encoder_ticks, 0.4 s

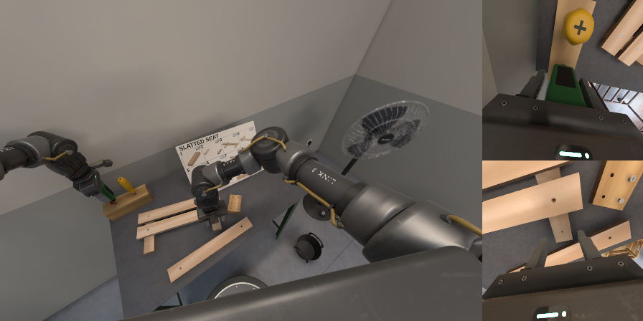R joints 77 -12 -119 78 -63 -8 -6, 418 51 64, 0 0 -100, 15 -99 0, 56. L joints 90 43 -123 61 -60 15 47, 579 502 153, 0 0 -100, -91 -42 0, 66. Torso joints 894. Base. Camera 128 -13 768, 66 -12 -75, -17 -98 0
2919,1909,698,2940,1336,1959,1974,56,3067,2540,648,2738,1363,2222,2578,66,894,0,0,2048

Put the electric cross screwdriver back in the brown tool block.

2919,1910,699,2941,1336,1958,1975,56,3081,2546,650,2749,1350,2221,2579,66,894,0,0,2048
